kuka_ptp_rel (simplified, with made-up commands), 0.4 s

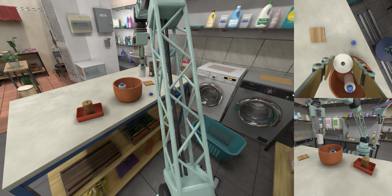R joints 34 32 68 -1 79 -88, 736 -480 258, 1 -2 -100, -81 58 -1, 60. Torso joints 144. Camera 43 147 527, 60 -59 -53, -70 -71 0

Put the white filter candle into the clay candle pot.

PTP_REL {A1 -4.59, A2 -4.07, A3 8.11, A4 0.01, A5 -4.03, A6 4.59}
GRIP(53.0)
